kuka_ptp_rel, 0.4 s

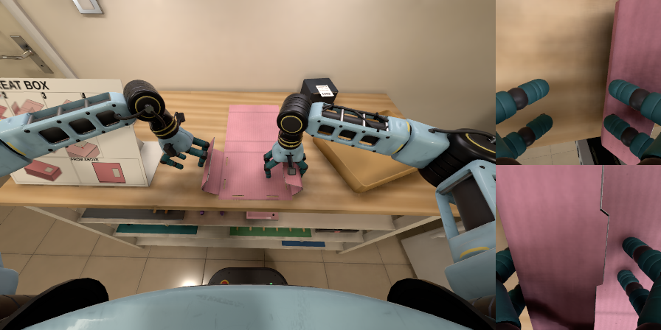R joints 79 37 -86 107 80 -94 -19, 435 -115 19, 0 -6 -100, 2 100 -6, 81, tips 19 -49 131, 19 49 130, -19 49 131, -19 -49 131. L joints 88 57 -90 112 -85 79 -36, 440 169 53, 0 -21 -98, -2 -98 21, 48, tips 19 32 116, 19 -32 116, -19 -32 115, -19 32 116. Torso joints 653. Base. Head 0 54. Camera 124 1 483, 58 0 -81, 0 -100 0

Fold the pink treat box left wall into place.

R: PTP_REL {A1 -0.01, A2 0.02, A3 0.00, A4 -0.05, A5 0.00, A6 0.02, A7 -0.07}
R: GRIP(83.1)
R: SET_index({index_x 0.0, index_y 0.4, index_z 1.2})
L: PTP_REL {A1 -1.47, A2 -2.56, A3 -1.06, A4 -0.51, A5 -2.62, A6 -1.06, A7 2.36}
L: GRIP(48.1)
